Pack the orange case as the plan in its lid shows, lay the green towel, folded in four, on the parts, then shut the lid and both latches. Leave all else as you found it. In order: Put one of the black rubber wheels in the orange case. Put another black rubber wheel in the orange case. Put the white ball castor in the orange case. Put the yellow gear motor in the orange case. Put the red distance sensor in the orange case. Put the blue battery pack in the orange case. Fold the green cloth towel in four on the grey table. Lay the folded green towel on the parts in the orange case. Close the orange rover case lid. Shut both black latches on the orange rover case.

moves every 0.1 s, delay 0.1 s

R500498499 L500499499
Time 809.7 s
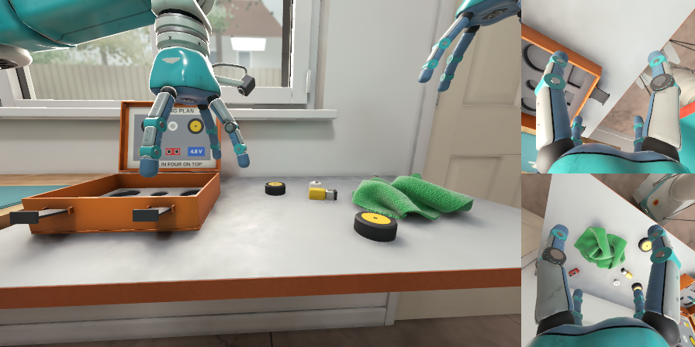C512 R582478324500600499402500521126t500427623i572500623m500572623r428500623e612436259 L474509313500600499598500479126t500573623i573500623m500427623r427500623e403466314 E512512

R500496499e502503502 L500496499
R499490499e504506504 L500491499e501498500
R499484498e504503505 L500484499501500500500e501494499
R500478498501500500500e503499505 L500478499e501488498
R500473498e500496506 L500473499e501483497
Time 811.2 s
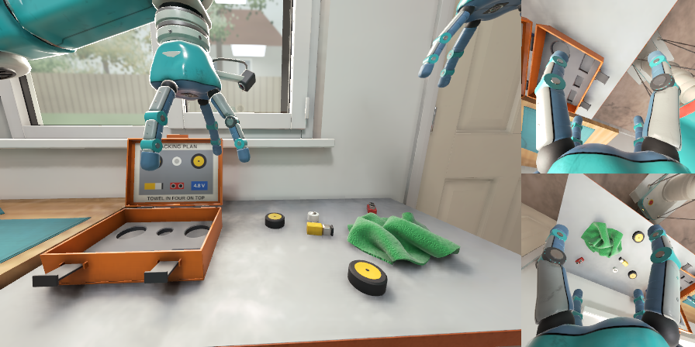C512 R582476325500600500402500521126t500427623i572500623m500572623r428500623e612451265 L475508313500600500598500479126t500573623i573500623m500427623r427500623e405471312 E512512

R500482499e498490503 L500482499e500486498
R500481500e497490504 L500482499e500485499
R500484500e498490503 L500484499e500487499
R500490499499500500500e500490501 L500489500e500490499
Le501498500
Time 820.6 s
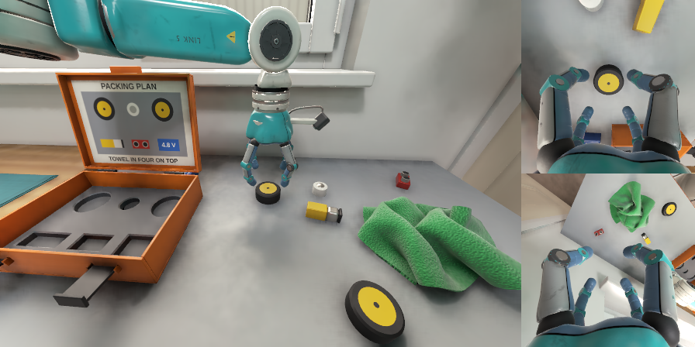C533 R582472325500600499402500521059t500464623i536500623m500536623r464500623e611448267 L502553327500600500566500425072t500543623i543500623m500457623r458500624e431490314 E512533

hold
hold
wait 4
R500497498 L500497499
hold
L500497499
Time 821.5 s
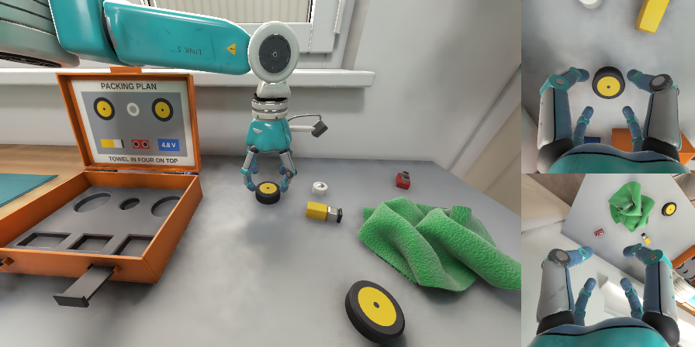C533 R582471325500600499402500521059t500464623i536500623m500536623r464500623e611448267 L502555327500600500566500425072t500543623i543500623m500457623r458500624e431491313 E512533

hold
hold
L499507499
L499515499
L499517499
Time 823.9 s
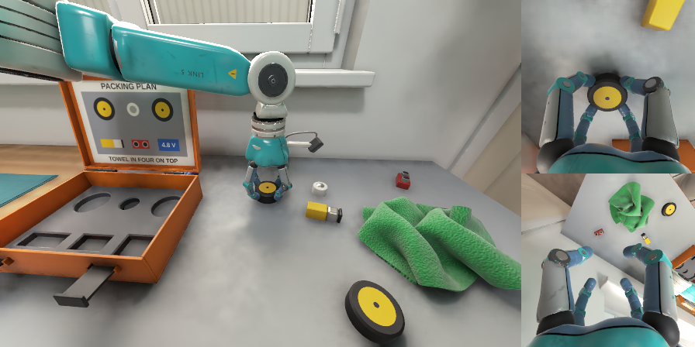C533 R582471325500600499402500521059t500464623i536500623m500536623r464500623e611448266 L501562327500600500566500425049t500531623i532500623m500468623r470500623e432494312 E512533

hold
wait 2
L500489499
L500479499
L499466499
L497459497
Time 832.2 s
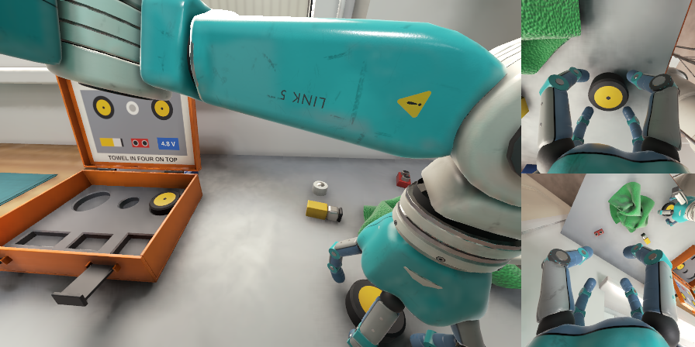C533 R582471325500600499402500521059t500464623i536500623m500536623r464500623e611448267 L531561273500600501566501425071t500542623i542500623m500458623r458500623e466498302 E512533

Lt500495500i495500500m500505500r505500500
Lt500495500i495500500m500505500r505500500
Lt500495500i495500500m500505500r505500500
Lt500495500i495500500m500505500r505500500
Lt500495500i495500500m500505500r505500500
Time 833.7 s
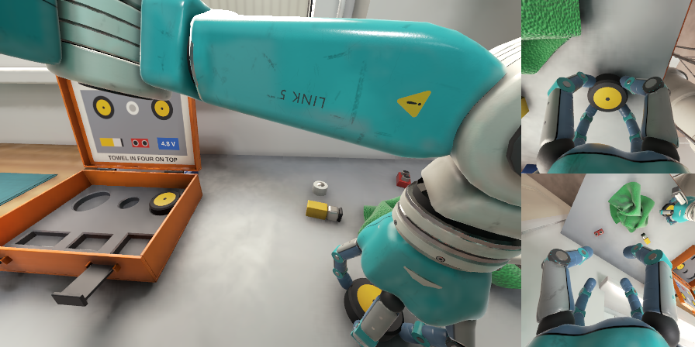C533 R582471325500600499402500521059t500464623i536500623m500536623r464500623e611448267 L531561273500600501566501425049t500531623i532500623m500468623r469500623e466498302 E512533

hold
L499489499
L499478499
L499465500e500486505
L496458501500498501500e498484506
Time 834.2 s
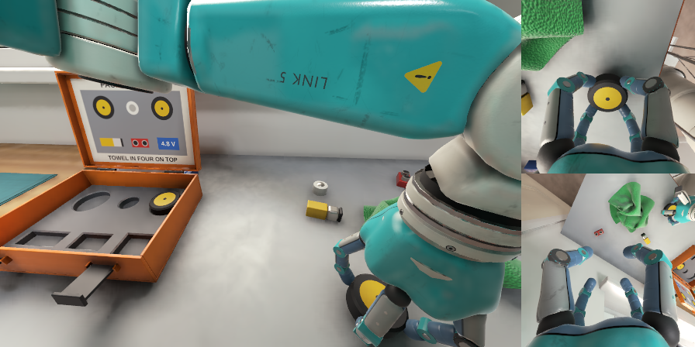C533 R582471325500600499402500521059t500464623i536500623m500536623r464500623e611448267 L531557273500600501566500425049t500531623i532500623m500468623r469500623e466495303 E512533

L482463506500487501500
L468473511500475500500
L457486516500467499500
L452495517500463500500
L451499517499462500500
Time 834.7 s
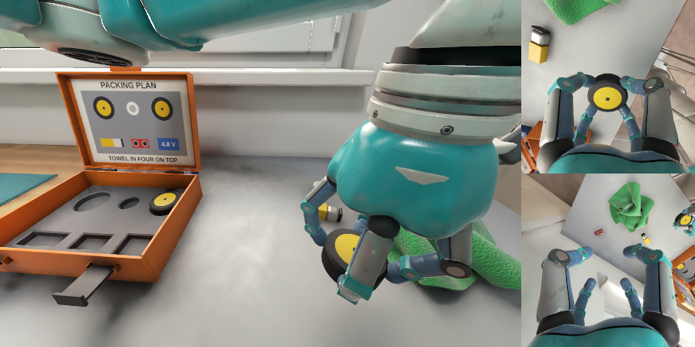C533 R582471325500600499402500521059t500464623i536500623m500536623r464500623e611448267 L519542278500600501587500450049t500531623i531500623m500468623r469500623e454491309 E512533

L451499517499462500500
L451499518500462500500
L451499518500463501500
L451499518500463501500
L451499518500462500500
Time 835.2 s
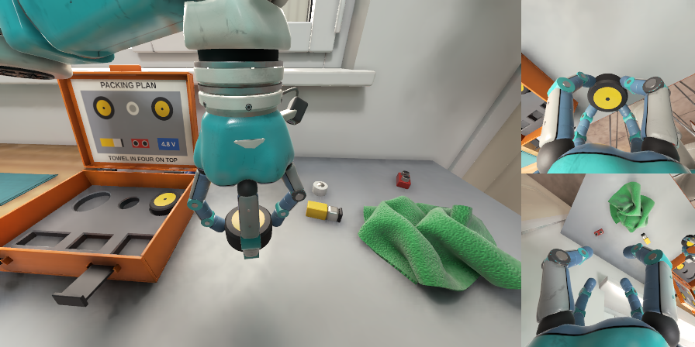C533 R582471325500600499402500521059t500464623i536500623m500536623r464500623e611448266 L492542288500600500598500518049t500531623i531500622m500468623r469500623e425494312 E512533

L451499518500462500500
L451499518500462500500
L451499517500463500500
L451499517500463500500
L452499518500463500500
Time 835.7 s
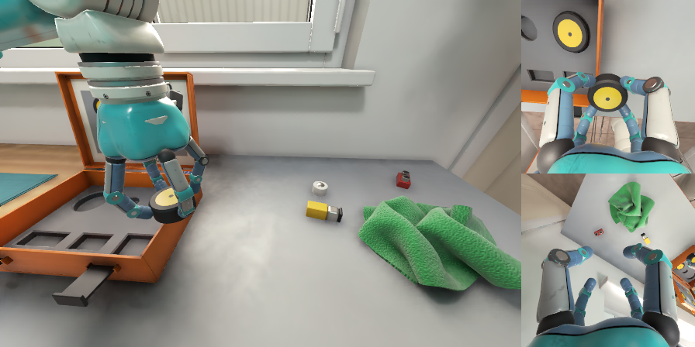C533 R582471325500600499402500521059t500464623i536500623m500536623r464500623e611448267 L465542298500600500562500578049t500531623i531500622m500468623r469500623e393493304 E512533

L452499518500462500500
L451499518500462500500
L450499518500463500500
L451499518500463500500
L452499518500463500500
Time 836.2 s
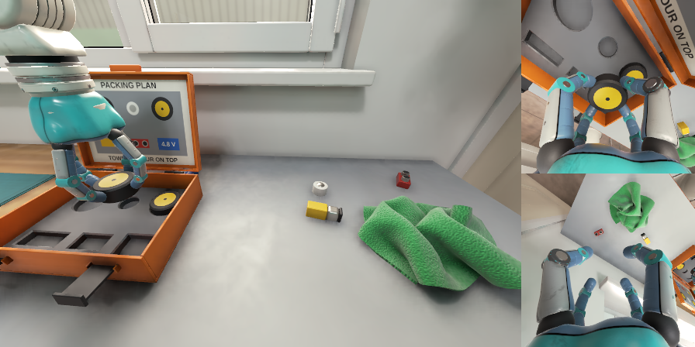C533 R582471325500600499402500521059t500464623i536500623m500536623r464500623e611448267 L438542308500600500497500600049t500531623i531500622m500468623r469500623e369484287 E512533

L454499518500465500500
L458499516500468500500
L468499512500475500500
L478499508500483500500
L489499503500491500500
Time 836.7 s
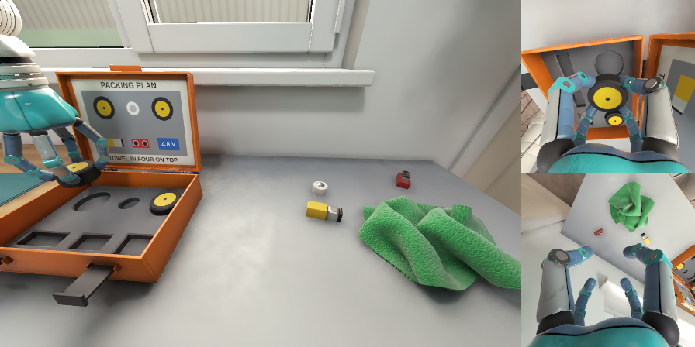C533 R582471325500600499402500521059t500464623i536500623m500536623r464500623e611448267 L415542316500600499440500580049t500531623i532500622m500468623r469500623e359473274 E512533

L496499500
hold
hold
hold
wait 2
L500508499
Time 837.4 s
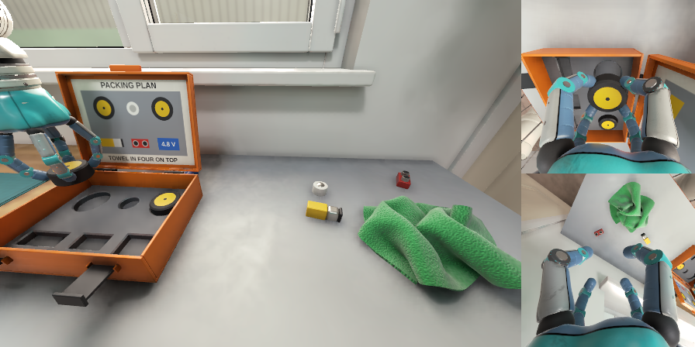C533 R582471325500600499402500521059t500464623i536500623m500536623r464500623e611448267 L412543317500600499434500575049t500531623i532500622m500468623r469500623e358472272 E512533

L500518499
L500525499
L499527499
L500522500
L500515500
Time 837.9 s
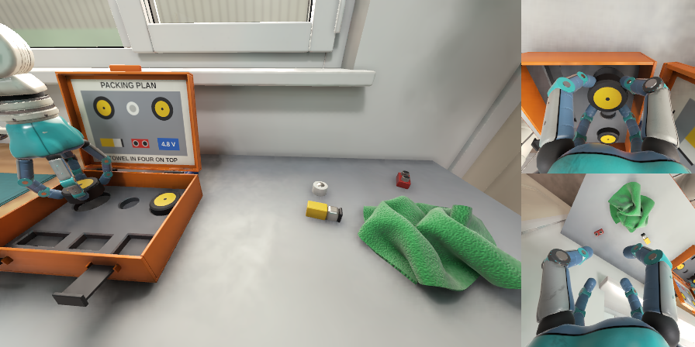C533 R582471325500600499402500521059t500464623i536500623m500536623r464500623e611448267 L412554317500600499434501575049t500531623i532500622m500468623r469500623e359478273 E512533

L500510499
L500508499
L500504499
hold
hold
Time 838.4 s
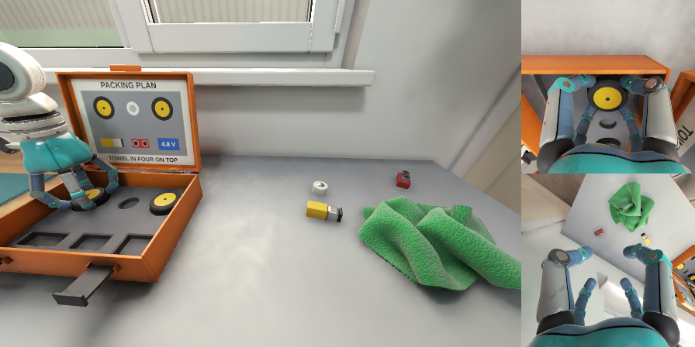C533 R582471325500600499402500521059t500464623i536500623m500536623r464500623e611448267 L412559317500600499434500575049t500531623i532500622m500468623r469500623e360482274 E512533

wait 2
Lt500488496i483500495m500518494r517500495
L500498500t500499500i499500500m500501500r501500500
Lt500501500i501500500m500499500r499500500
Lt500503500i502500500m500498500r498500500
L500498499t500503500i503500500m500497500r497500500
L500496499t500503500m500497500
L499488499
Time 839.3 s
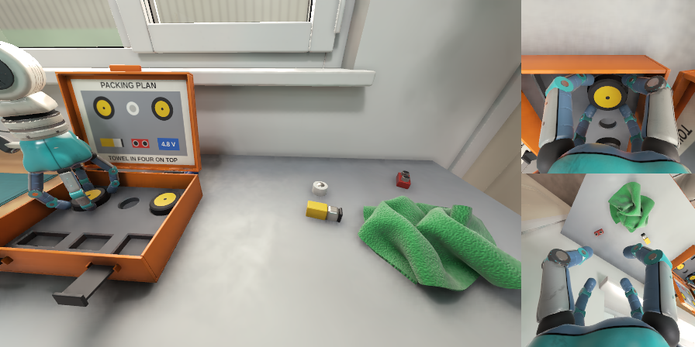C533 R582471325500600499402500521059t500464623i536500623m500536623r464500623e611448267 L412559317500600499434500575057t500535623i535500623m500465623r465500623e360482274 E512533

L500477499t500502500r498500500
L504463499i501500500
L511456498500501500500t500496500i496500500m500504500r504500500
L528467496500503500500t500496499i495500499m500506499r506500499
L545483494500505500500t500489498i484500496m500516496r516500496
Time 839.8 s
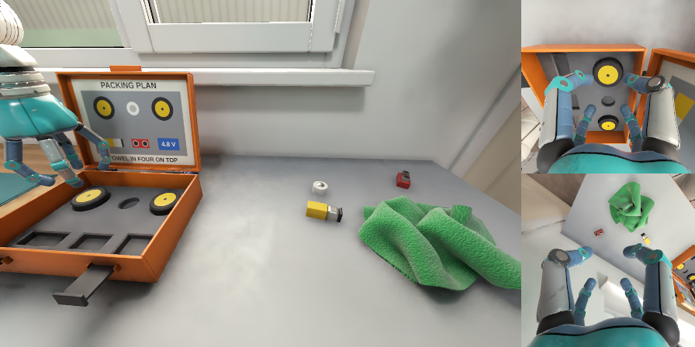C533 R582471325500600499402500521059t500464623i536500623m500536623r464500623e611448267 L416543317500600500435500576057t500535623i535500623m500465623r465500623e359475274 E512533

L554493494500506500500t500498499i497500499m500504499r503500499
L556497493500507500500t500491498i488500497m500512497r512500497e532525538
L556498493500507500500t500503501i506500502m500495502r494500502
L556498493500506500500t500503502
L556499493500506500500t500505502
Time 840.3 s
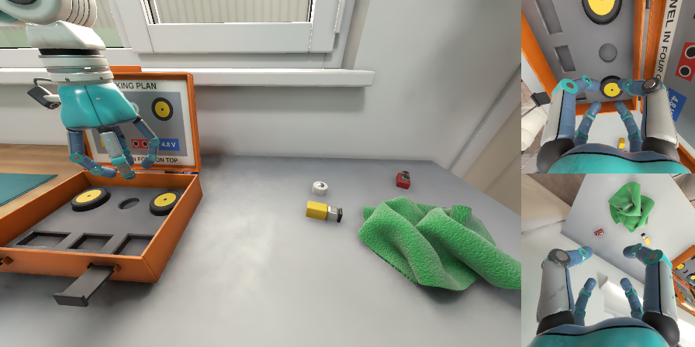C533 R582471325500600499402500521059t500464623i536500623m500536623r464500623e611448267 L445541314500600500444500583041t500528622i526500622m500474622r474500622e374486292 E512533

L555499494500506500500
L556499494501506499500
L556499494501506499500
L556498498500505500500
L555498504500504500500
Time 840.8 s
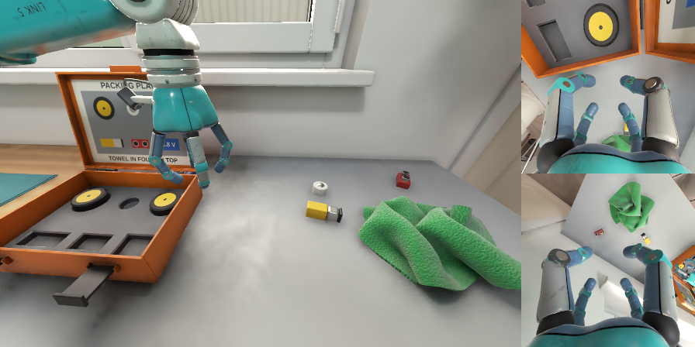C533 R582471325500600499402500521059t500464623i536500623m500536623r464500623e611448266 L476541311500600500454500589049t500531623i532500623m500469623r469500623e401495307 E512533

L554498512
L553498518
L553498520
L552498520
L552498520
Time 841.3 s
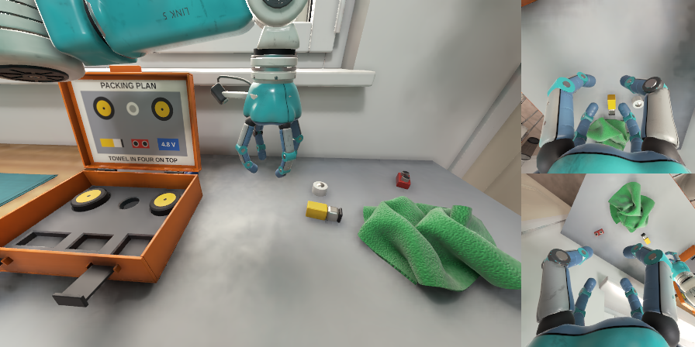C533 R582471325500600499402500521059t500464623i536500623m500536623r464500623e611448266 L505541319500600499456501590049t500531623i532500623m500469623r468500623e431495312 E512533

L552499521
L548503520
L544508518
L529520512
L514529506
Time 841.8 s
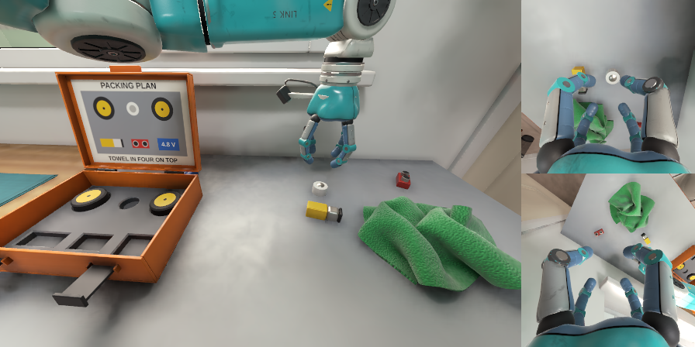C533 R582471325500600499402500521059t500464623i536500623m500536623r464500623e611448266 L530544330500600499456501590049t500531623i532500623m500469623r468500623e460489307 E512533

L504529502
L500523501
L499512500501500499500
hold
hold
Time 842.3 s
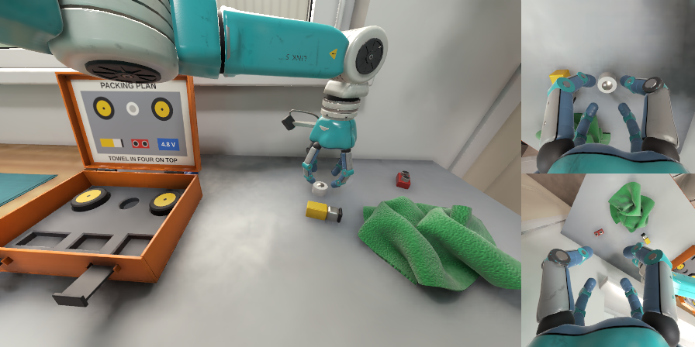C533 R582471325500600499402500521059t500464623i536500623m500536623r464500623e611448266 L532556331500600500456501590049t500531623i532500623m500469623r468500623e466494303 E512533

L500498499
hold
hold
L499506499
L499512499
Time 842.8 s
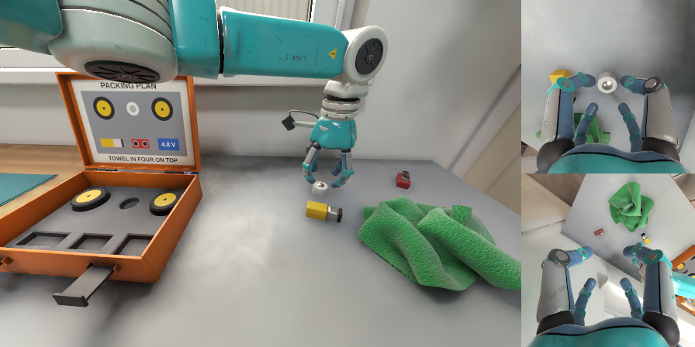C533 R582471325500600499402500521059t500464623i536500623m500536623r464500623e611448266 L532556331501600500456500590049t500531623i532500623m500469623r468500623e465494303 E512533

L499515498501499501500
L499513498
L499507498
hold
hold
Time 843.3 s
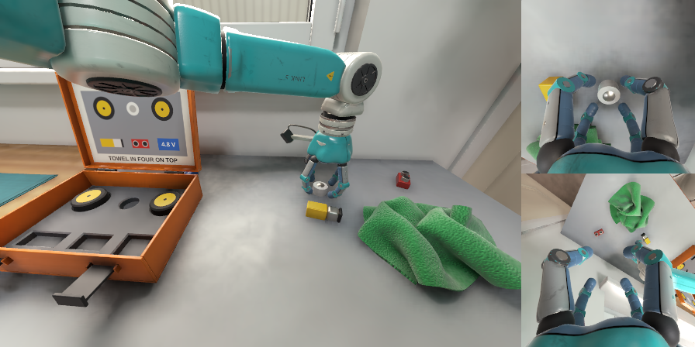C533 R582471325500600499402500521059t500464623i536500623m500536623r464500623e611448266 L532563330500600501455499589049t500531623i532500623m500469623r468500623e466497301 E512533

Lt500496500i496500500m500504500r504500500
Lt500495500m500505500r505500500
Lt500495500i496500500
Lt500495500i496500500m500505500r505500500
Lt500495500i496500500m500505500r505500500
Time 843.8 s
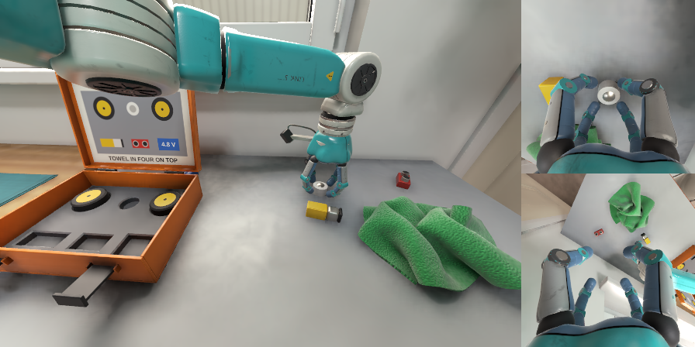C533 R582471325500600499402500521059t500464623i536500623m500536623r464500623e611448266 L532563330500600501455499589040t500526623i528500623m500473623r473500623e466497302 E512533

Lt500495500i496500500m500505500r505500500
Lt500495500i496500500m500505500r505500500
Lt500495500i496500500m500505500r505500500
Lt500499500i496500500m500501500r505500500
L500499500i496500501r500500499
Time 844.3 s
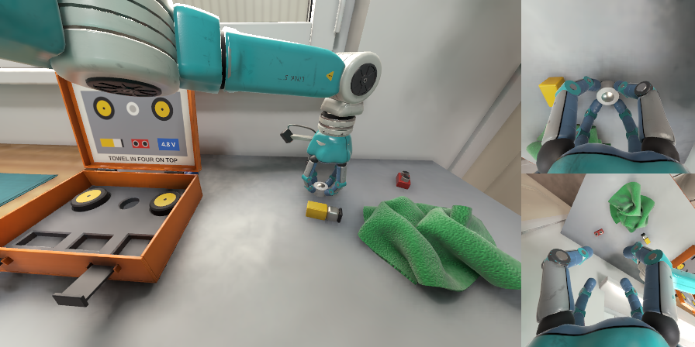C533 R582471325500600499402500521059t500464623i536500623m500536623r464500623e611448266 L532563330500600501455499589029t500520624i522500623m500478624r479500623e466497302 E512533

Lt500500499i495500500m500500499r500500499
L500499499t500493497i493500497m500509497r508500497
Lt500485494i483500491m500520491r521500491
Lt500482491i479500487m500525487r525500487
Lt500483492i479500488
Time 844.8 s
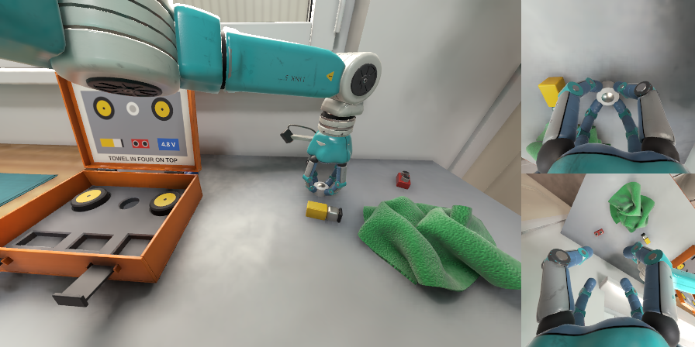C533 R582471325500600499402500521059t500464623i536500623m500536623r464500623e611448266 L532563330500600501455499589026t500519623i520500623m500479623r480500623e466497301 E512533

hold
Lt500484492
hold
hold
hold
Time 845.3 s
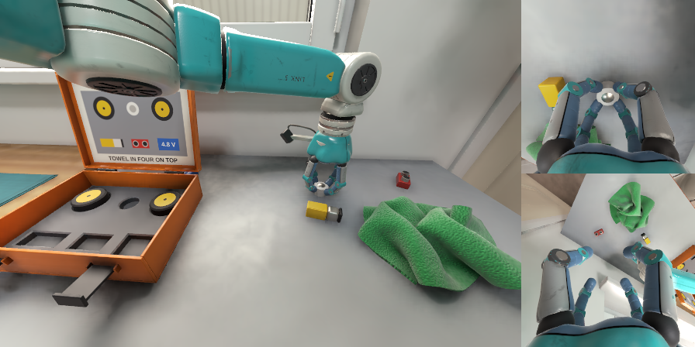C533 R582471325500600499402500521059t500464623i536500623m500536623r464500623e611448266 L532563330500600501455499589026t500519623i519500622m500480623r480500623e466497301 E512533

L500489499
L500477499
L499464499
L496457497
L483460492500498500500
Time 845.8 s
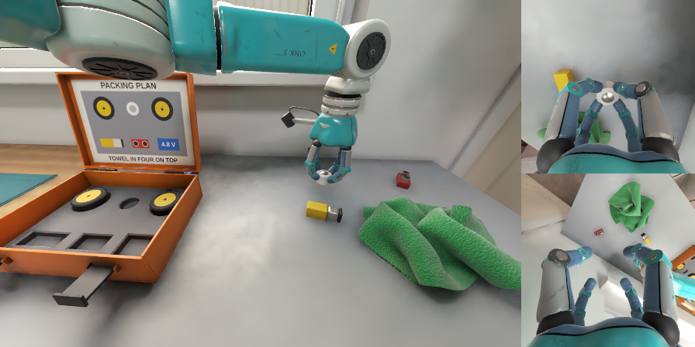C533 R582471325500600499402500521059t500464623i536500623m500536623r464500623e611448266 L531552330500600501455499589026t500519623i519500622m500480623r480500623e465493304 E512533

L468471486499495500500
L457484483499494500500t500483491i478500488m499525487r525500487
L452495480499493500500t500481489i475500485m499527484r527500484e449514510
L451499479499493500500t500479488i473500483m499530482r530500482
L450500479499493500500t500478487i472500481m499531480r531500480
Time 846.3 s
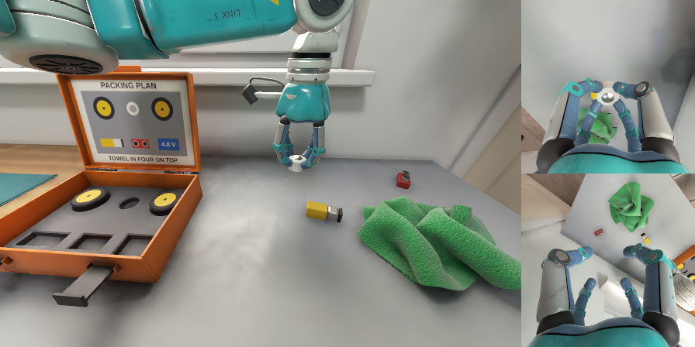C533 R582471325500600499402500521059t500464623i536500623m500536623r464500623e611448266 L512541322500600501447500585025t500518623i519500622m500480623r481500623e443492312 E512533

L450500479500492501500m499531480
L450500479499492501500i472500482m499531481
L450500481499493500500
L448500485499494500500m499531480
L448500492500496500500m499531480
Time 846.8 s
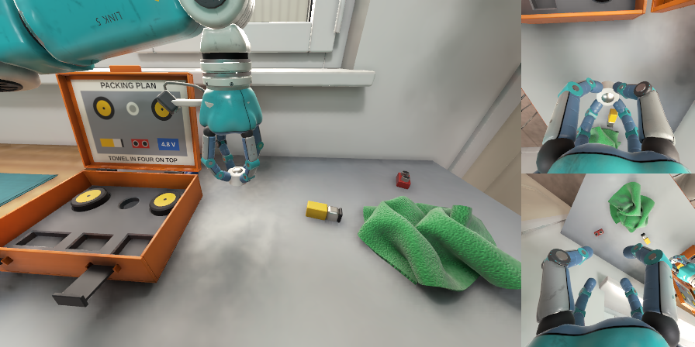C533 R582471325500600499402500521059t500464623i536500623m500536623r464500623e611448266 L485542312500600501436500577025t500518623i519500622m500480623r481500623e416497311 E512533

L448500499t500481490i475500485m499528484r528500484
L448500503t500485492i480500489m498523488r523500488
L448500505m498523488
L448500505m498523488
L449499505499500501500m498523488
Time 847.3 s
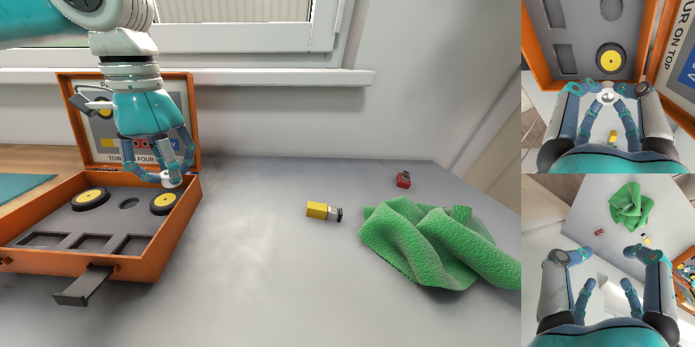C533 R582471325500600499402500521059t500464623i536500623m500536623r464500623e611448266 L457542313500600501434500575025t500519623i519500622m500480623r480500623e388494301 E512533

L450499505m498523488
L454500505m498523488
L465500503m498523488
L477499502m498523488
L489499501m498523488
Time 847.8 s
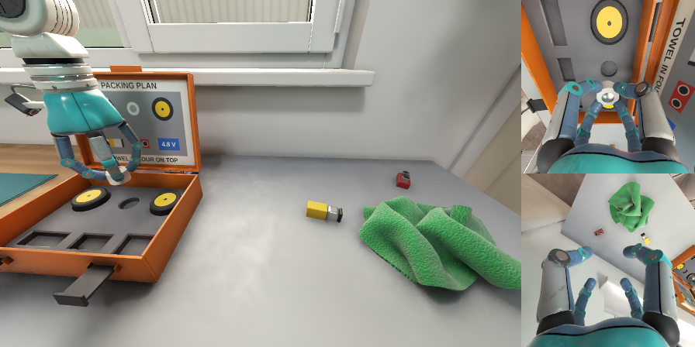C533 R582471325500600499402500521059t500464623i536500623m500536623r464500623e611448267 L434543315500600500434500575025t500519623i519500622m500480623r480500623e369485287 E512533

Lm498523488
L500498500m498523488
Lm498523488
Lm498523488
Lm498523488
Lm498523488
Lm498523488
Lm498523488
Lm497523488
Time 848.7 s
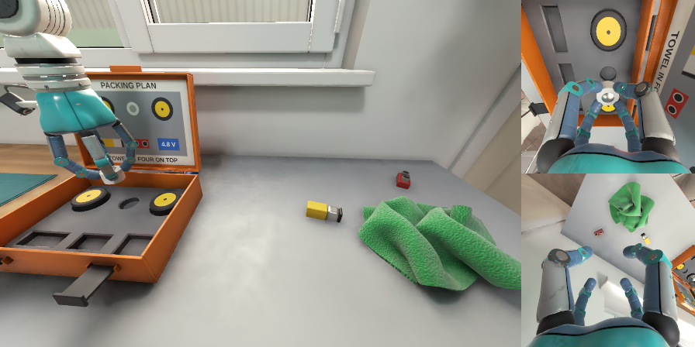C533 R582471325500600499402500521059t500464623i536500623m500536623r464500623e611448267 L432543316499600500434500575025t500519623i519500622m500480623r480500623e367484285 E512533

L500500499m497523488r523499487
L499509499m497523488r523499487
L499518500m497523488r523499487
L500525500m497523488r523499487
L500528500m497523488r523499487
L500523500501500499500m497523488r523499487
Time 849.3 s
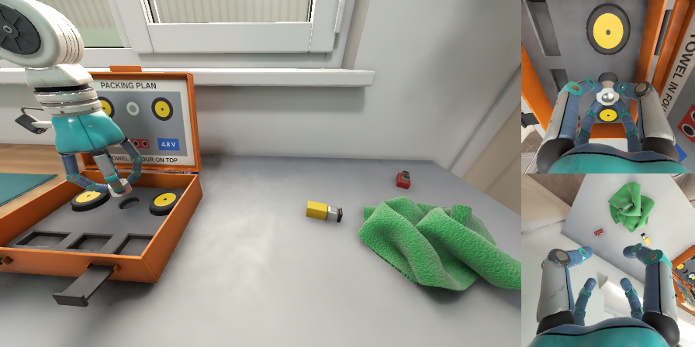C533 R582471325500600499402500521059t500464623i536500623m500536623r464500623e611448267 L432552316499600500434500575025t500519623i519500622m500480623r480500623e368487285 E512533

L500515499m497523488r523499487
L500510499i479499489m497523488r523499487
L500509499i479499489m497523488r523499487
Li479499489m497523488r523499487
L500500499i479499489m497523488r523499487
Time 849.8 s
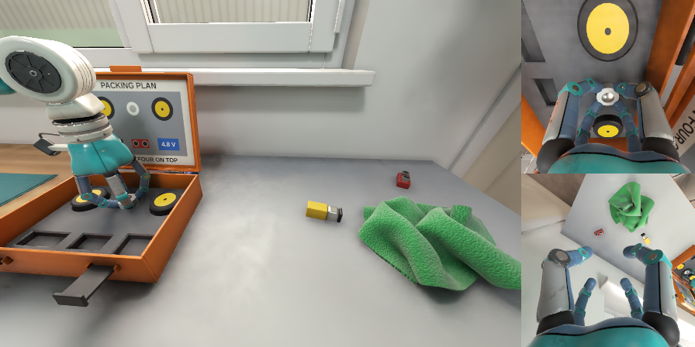C533 R582471325500600499402500521059t500464623i536500623m500536623r464500623e611448267 L432560316500600501434500575025t500519623i519500622m500480623r480500623e368493284 E512533

Lm497523488r523499487
Lt499483492i478499488m497524487r525499486
Lt499481490i475499485m497527484r528499483
Lt499479489i473499483m497529482r530499481
Lt499478488i471499482m497531481r531499480
Lm497531481r531499480
Lt500483491i478499487m498524487r525499486
L500499499t500494498i492500497m499509497r509500497
L500498499t500501500i501500500m500499500r499500500
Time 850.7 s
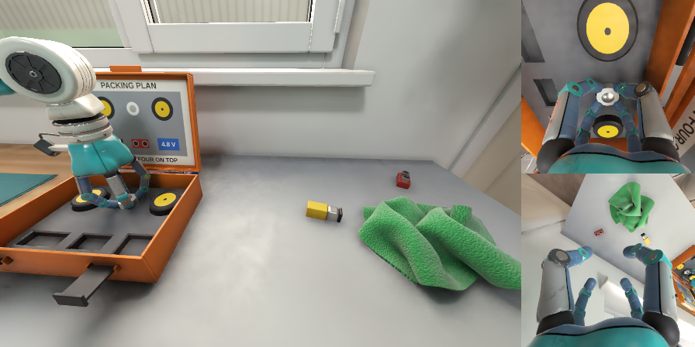C533 R582471325500600499402500521059t500464623i536500623m500536623r464500623e611448267 L432559316500600501434499575025t500519623i519500622m500480623r481500623e368493284 E512533

Lt500502500i502500500m500498500r498500500
Lt500503500i503500500m500497500r497500500
Lt500503500i503500500m500497500r497500500
L500497500t500503500m500497500
L500488500i501500500
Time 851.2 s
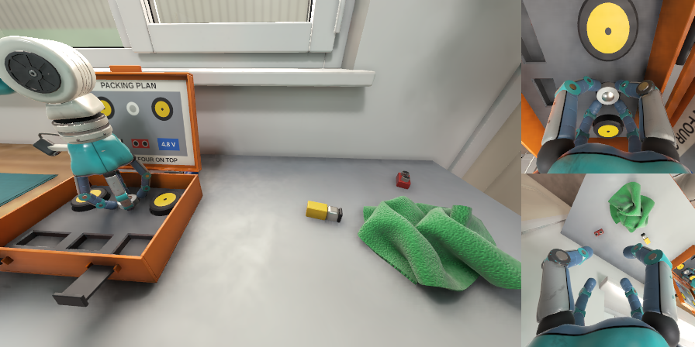C533 R582471325500600499402500521059t500464623i536500623m500536623r464500623e611448267 L432559316500600501434500575033t500523623i523500623m500476623r477500623e368493284 E512533

L500477499m500499500r499500500
L503464499t500501500i501500500r499500500
L508457498t500504500i504500500m500497500r496500500
L526466498500502500500t500508500i508500501m500493500r492500500
L543480497500504501500m500493500e530508531
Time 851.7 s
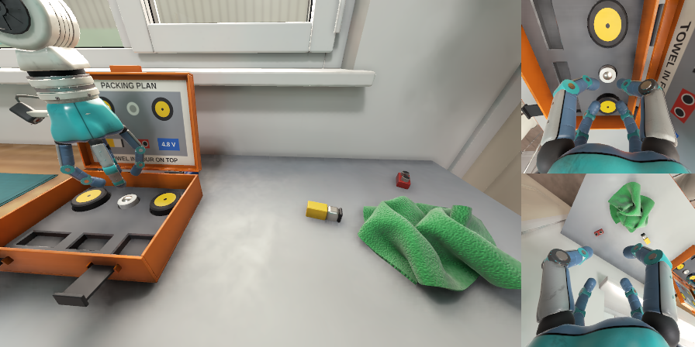C533 R582471325500600499402500521059t500464623i536500623m500536623r464500623e611448267 L435544316500600501434499575040t500527623i526500623m500474623r474500624e368486285 E512533

L552491497499504501500i505500500e540516535
L555497497500504500500i503500500e546517533
L555499496500504500500
L555498496500504500500
L555498497500503499500
